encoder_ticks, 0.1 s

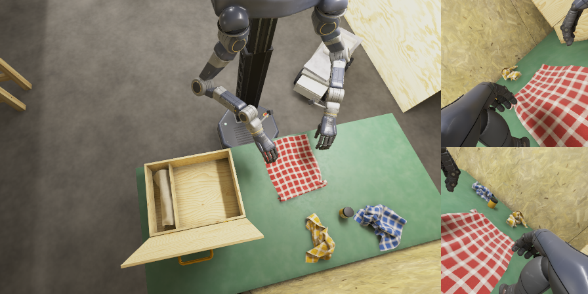R joints 76 30 -102 105 16 -42 20, 505 -117 957, 30 17 -94, 90 29 33, 61, tips 15 9 125, 21 85 126, 4 85 126, -13 86 122, -28 88 109. L joints 79 36 -103 105 28 -38 12, 502 138 958, 29 -18 -94, -87 35 -33, 61, tips 15 -9 124, 21 -85 125, 4 -85 125, -13 -85 122, -28 -88 110. Torso joints 697. Base. Camera 862 -455 2060, -38 9 -92, 24 97 0
2910,2386,892,3241,2236,1574,2273,61,15,9,125,21,85,126,4,85,126,-13,86,122,-28,88,109,2942,2456,874,3237,2364,1616,2189,61,15,-9,124,21,-85,125,4,-85,125,-13,-85,122,-28,-88,110,697,0,0,2048

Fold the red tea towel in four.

3059,2387,738,3262,2208,1658,2259,62,15,9,125,21,85,126,4,86,126,-13,86,122,-28,88,109,3084,2438,734,3267,2315,1685,2181,62,15,-8,124,21,-86,125,4,-85,125,-13,-86,122,-28,-88,110,697,0,0,2048
